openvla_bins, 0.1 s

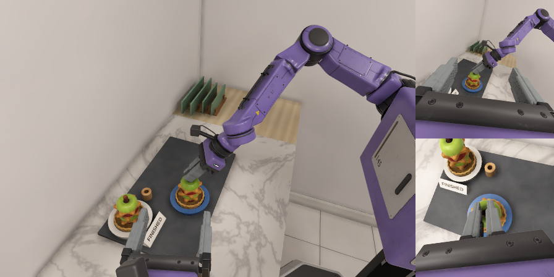R -54 109 765, -66 63 42, -13 -64 76, 11. L -54 136 423, 6 -58 81, 100 3 -6, 94. Camera 709, 5 -77 -64

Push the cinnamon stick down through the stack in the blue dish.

128 128 128 128 128 128 139 128 128 128 128 128 128 255
